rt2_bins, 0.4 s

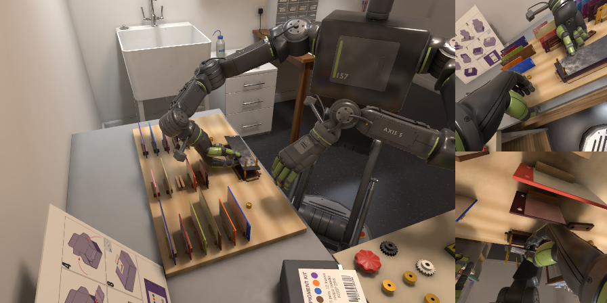R 396 -259 64, -51 84 -16, -11 -25 -96, 5, tips 14 36 125, 24 55 126, 7 57 126, -10 43 56, -22 41 51. L 430 -89 88, -9 -11 -99, -80 61 0, 35, tips 15 -22 125, 21 -71 125, 4 -72 126, -12 -73 122, -27 -75 109. Base. Camera 1046 66 618, -71 -39 -59, -48 88 0

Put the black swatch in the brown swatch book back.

0 128 128 128 128 128 128 216 128 128 128 127 129 128 127 129 128 128 126 132 129 126 132 128 128 128 128 128 128 162 128 128 128 128 128 128 128 128 128 128 128 128 128 128 128 128 128 128
